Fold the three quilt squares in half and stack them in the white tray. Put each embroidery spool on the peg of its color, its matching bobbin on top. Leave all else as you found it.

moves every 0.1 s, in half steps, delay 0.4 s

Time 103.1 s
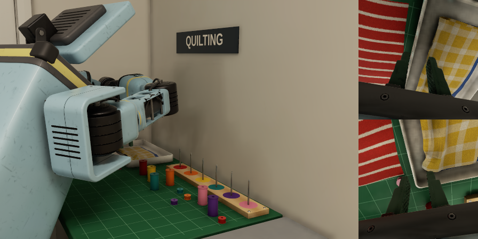C510 R449589598505600503587495549028e485535531 L428589635505600502587495548028e359533595

hold
hold
hold
hold
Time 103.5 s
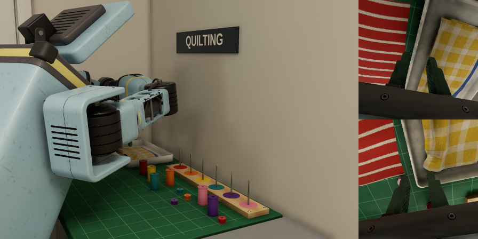C510 R449589598505600503587495549028e485535530 L428589634505600502587495548028e359533594

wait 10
B496501502
B485502507
B469505514
B457506520
B454507521
B461506518
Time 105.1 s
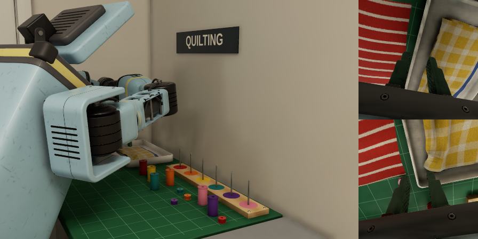C510 R449589598505600502587495549028e484535530 L427589634504600502587495549028e358533594

B475504512
hold
hold
hold
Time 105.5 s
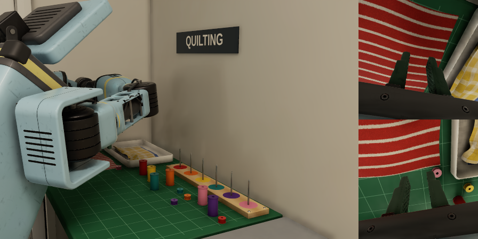C510 R429589585505600503584494554028e471535522 L405588620505600503584495554028e342533579

hold
hold
hold
hold
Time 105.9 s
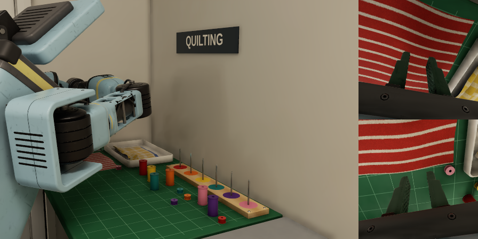C510 R425589583505600503583495555028e466535518 L401589618504600503583495555028e336533573

R494506501500502500500 L496506502
R487510502499502502508 L491510504499502502508
R480516502499504502500 L485516505499504502500
R475520503499506502512 L482520506499506502506
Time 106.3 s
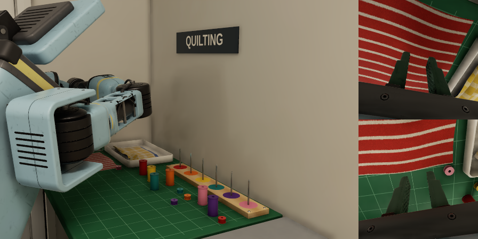C510 R425589583505600503583495555028e466535519 L401589618504600503583495555028e336533573

R472522504498506503500 L480522506498506503500
R472522504498506503505 L479524508498506503505
R470522503498506503500 L479524508498506503500
R470524503499506502500 L479524508498506503500
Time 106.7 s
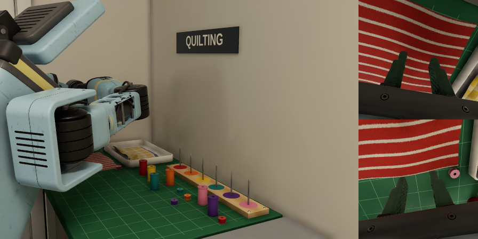C510 R422592584504600502585496553040e464536519 L399592619504600502585496553040e335534573

R475526503501506503500 L482526506499506502500
R480528502501504503504 L485530505499504502504
R487528502499502502500 L491528504
R494524501 L496524502
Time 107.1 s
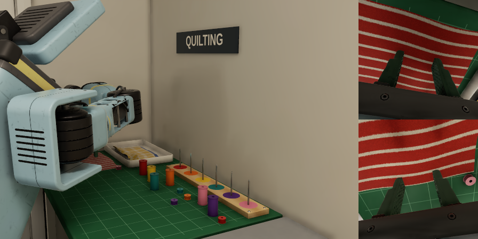C510 R416597584501600500587499549046e459540521 L394597620501600500587499549045e333536574

R500520500 L500520500500502500500
R500516500 L501516498
R500512500 L501512498
R500508500 L500508500
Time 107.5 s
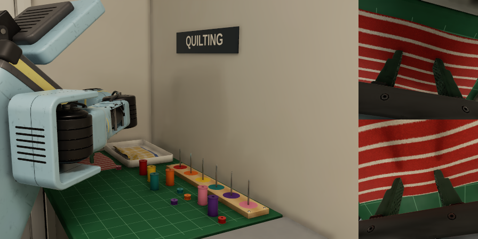C510 R412603585500600500588500547050e455544522 L392603621500600500588500547049e332540574

R500506500 L500506500
R500506500 L500506500
R500506500 L500506500
hold
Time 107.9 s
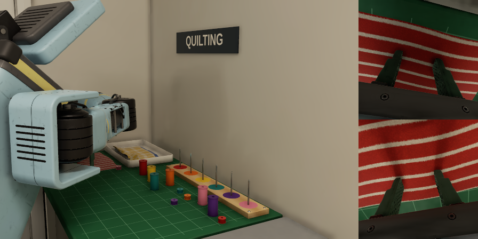C510 R412606585500600500588500547050e455546522 L392606621500600500589500546049e333541574

L500504500
hold
hold
R500504500
R500506500500500500495 L500504500500500500493
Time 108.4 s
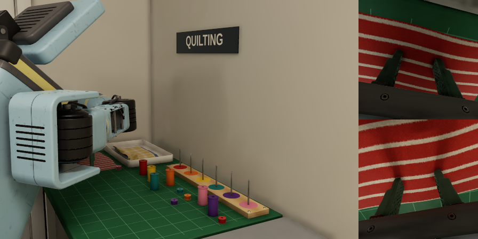C510 R412607585500600500588500547049e455546522 L392607621500600500589500546049e333542574

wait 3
R503504502501500498495 L500504500500500500496
hold
hold
R503504502501502498495 L502504501500500500494
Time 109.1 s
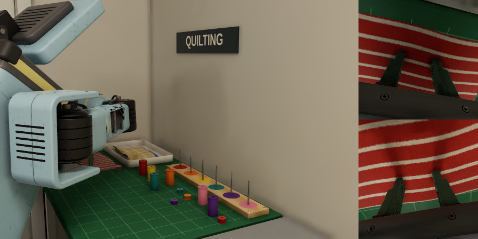C510 R412607585499600500588501547045e455547522 L392607621500600500589500546043e333542574

hold
hold
hold
R503504502500500500497
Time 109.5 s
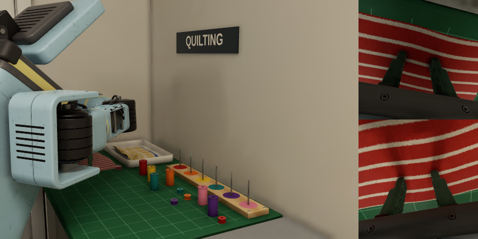C510 R412607585499600500588501547040e455547522 L392607621500600500589500546039e332542574

R503504502500500500496
hold
R503504502499500497497 L500504500500500500495
hold
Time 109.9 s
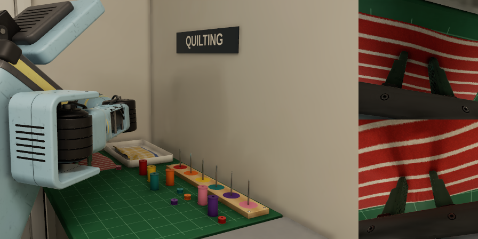C510 R412607585499600500589500546033e455547522 L392607621500600500589500546033e333542574

R503504502501500498500
hold
hold
R503504502501500498494 L501504503500500500494
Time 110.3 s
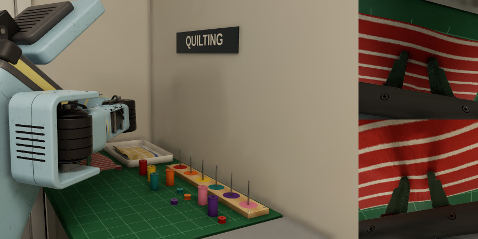C510 R412607585499600500589501547029e455547522 L392607621500600500589500546032e332542574

hold
hold
R503504502500500500495 L500504500500500500496
hold
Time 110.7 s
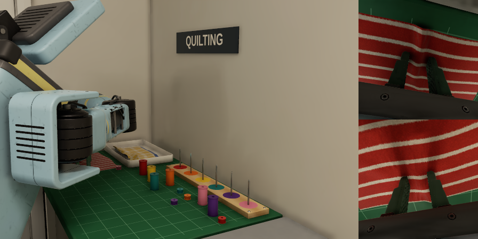C510 R412607585499600500588501547029e455547522 L392607621500600500589500546029e332542574

hold
R503504502499500497494 L500504500500500500494
Re494494501
hold
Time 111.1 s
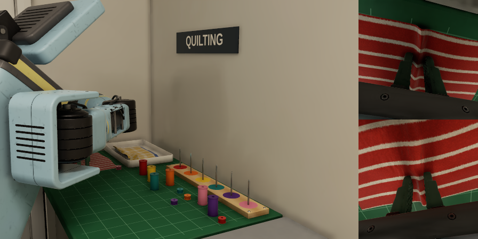C510 R412607585499600500588501547019e455547522 L392607621500600500589500546019e333542574

hold
hold
R502504501500500500496 L499504502500500500496
hold
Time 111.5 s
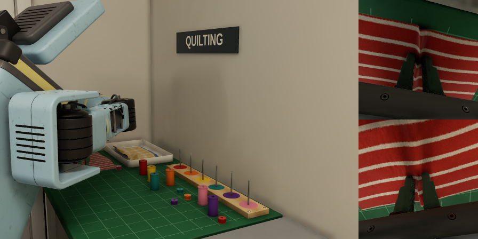C510 R412607585500600500588500547013e454546522 L392607621500600500589500546013e332542574

hold
hold
R500504500500502500497 L501504503500500500497
hold
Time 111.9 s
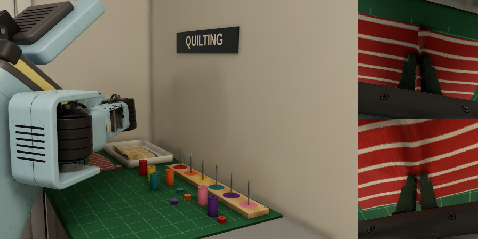C510 R412607585500600500588500547009e455546522 L392607621500600500589500546009e332542574

R501504498500500500505 L499504502500498500504
hold
R500504500498500499495 L499504502500500500495
R500504500
hold
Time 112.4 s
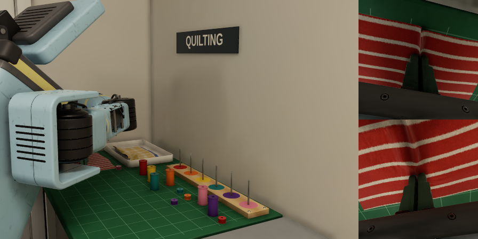C510 R412607585500600500589500546002e455546522 L392607621500600500589500546004e333542574

hold
hold
hold
R502496501 L499496502
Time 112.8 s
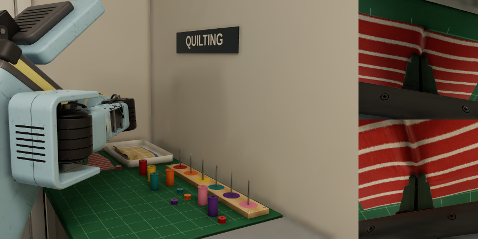C510 R412607585500600500589500546002e455546522 L392607621500600500588500547002e332542574

R502488501 L499488502
R500476500 L500476500
R501468498 L500468500
R501464498 L499464502
R500464500 L499464502
R500462500 L499462502
R498462499 L500462500
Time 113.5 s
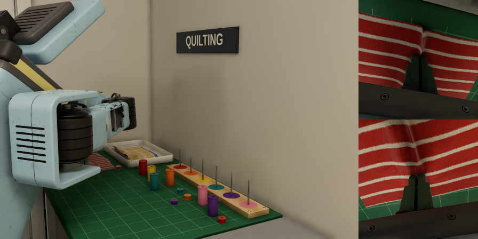C510 R412604585500600500589500546002e455545522 L392604621500600500588500547002e332541574

R498464499 L500464500
R500464500e499476497 L500462500
R500464500e497472498 L500462500
R500462500 L500464500
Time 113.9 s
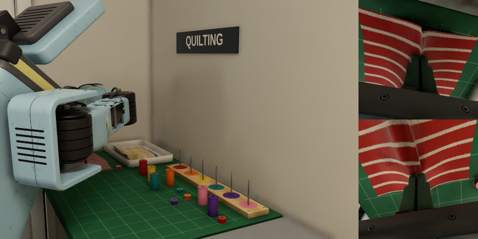C510 R412597585500600500589500546002e455541522 L392597621500600500588500547002e332537574

R500462500 L500462500
R500464500 L500464500
R500464500 L500464500
R500462500 L500464500
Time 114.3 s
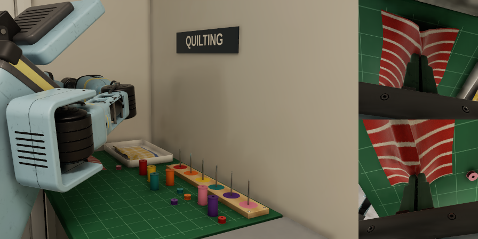C510 R412588585500600500589500547002e454536522 L392588621500600500588500547002e332533573

R503462499 L502464501
R504464500 L504462500
R510466499501500498500 L508464498
R516466501502500497500 L513468498502498497500
